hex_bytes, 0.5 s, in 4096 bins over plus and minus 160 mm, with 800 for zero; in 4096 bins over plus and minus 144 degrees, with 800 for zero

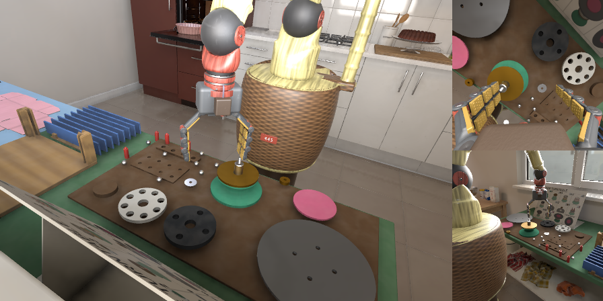R -1 349 530, 0 100 -1, -97 0 -25, 124. Camera 483, 4 53 85, 100 -7 0

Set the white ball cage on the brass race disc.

8CAE58A0E8077FC7EA0EE
